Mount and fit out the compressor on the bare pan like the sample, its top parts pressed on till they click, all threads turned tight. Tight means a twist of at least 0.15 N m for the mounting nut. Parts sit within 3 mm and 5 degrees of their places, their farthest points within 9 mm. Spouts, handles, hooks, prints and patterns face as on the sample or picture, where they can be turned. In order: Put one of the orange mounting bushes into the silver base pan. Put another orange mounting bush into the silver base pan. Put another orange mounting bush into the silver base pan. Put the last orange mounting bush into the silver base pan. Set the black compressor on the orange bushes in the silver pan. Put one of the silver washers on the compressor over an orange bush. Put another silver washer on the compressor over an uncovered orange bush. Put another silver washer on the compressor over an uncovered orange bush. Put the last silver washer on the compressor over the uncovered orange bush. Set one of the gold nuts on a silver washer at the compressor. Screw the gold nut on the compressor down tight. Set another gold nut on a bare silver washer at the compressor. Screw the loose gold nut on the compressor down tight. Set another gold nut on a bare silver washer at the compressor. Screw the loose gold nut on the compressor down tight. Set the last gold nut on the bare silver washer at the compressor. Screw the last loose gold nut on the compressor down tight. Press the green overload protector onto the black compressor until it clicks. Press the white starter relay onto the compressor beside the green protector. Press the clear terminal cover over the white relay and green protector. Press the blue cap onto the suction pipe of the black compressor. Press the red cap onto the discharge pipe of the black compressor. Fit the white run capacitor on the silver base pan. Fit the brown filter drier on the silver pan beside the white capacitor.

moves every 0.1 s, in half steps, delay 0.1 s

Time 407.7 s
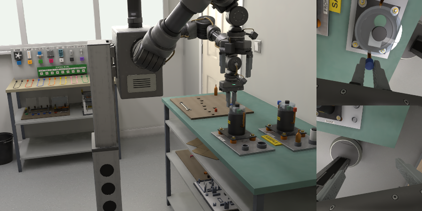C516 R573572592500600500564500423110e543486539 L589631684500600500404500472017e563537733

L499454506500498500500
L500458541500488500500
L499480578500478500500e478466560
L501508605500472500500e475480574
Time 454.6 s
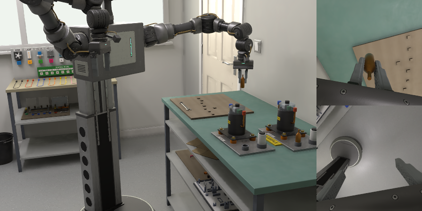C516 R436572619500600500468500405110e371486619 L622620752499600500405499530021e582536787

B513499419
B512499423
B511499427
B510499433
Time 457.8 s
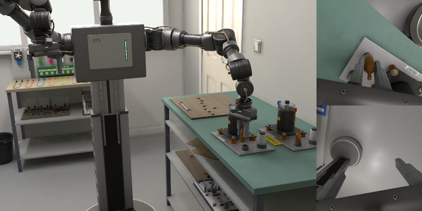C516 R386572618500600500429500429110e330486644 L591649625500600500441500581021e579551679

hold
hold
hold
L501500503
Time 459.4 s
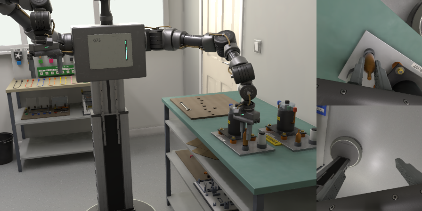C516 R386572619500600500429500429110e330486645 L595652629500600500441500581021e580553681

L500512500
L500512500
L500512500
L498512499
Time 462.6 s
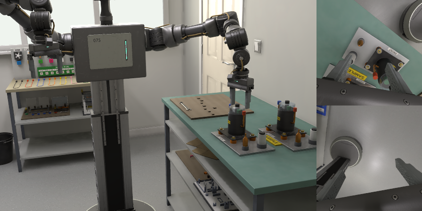C516 R386572619500600500429500429110e330486645 L588614636500600501441500581083e585529695

L497492501
hold
hold
hold
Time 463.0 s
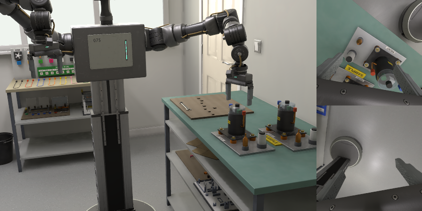C516 R386572619500600500429500429110e330486645 L588612636500600500441500581110e585528695

L499500502
hold
hold
hold
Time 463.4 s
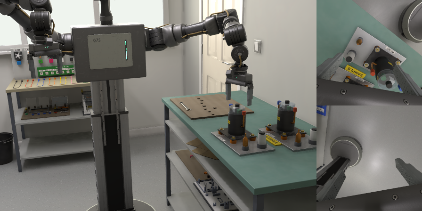C516 R386572619500600500429500429110e330486645 L588612637500600500441500581110e585528695

hold
hold
hold
hold
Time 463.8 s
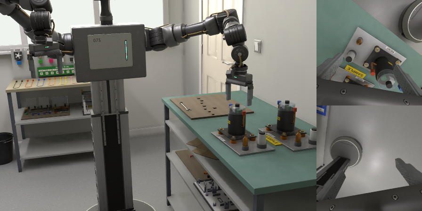C516 R386572619500600500429500429110e330486645 L588612637500600500441500581110e585528695

hold
hold
hold
hold
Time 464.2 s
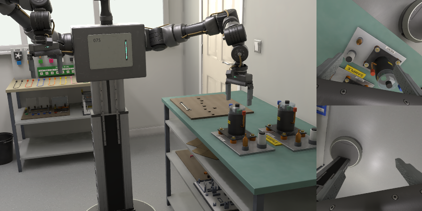C516 R386572619500600500429500429110e330486645 L588612637500600500441500581110e585528695

done
